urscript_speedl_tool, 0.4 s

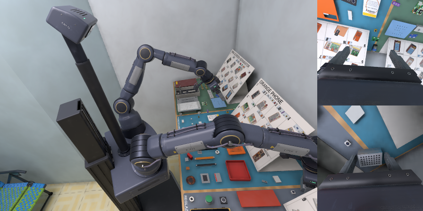R 483 739 334, 15 99 -3, 56 -6 83, 76. L 276 570 833, 49 87 4, -8 0 100, 110. Base. Camera 766, -11 57 81, 98 19 0

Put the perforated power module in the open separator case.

speedl(in_tool([0.001, 0.000, 0.000, -0.02, -0.01, 0.00]), a=5) # right
rq_move(203) # right
speedl(in_tool([0.000, 0.000, 0.000, 0.00, 0.00, 0.00]), a=5) # left
rq_move(0) # left
set_base([0.000, 0.000, 0.000])
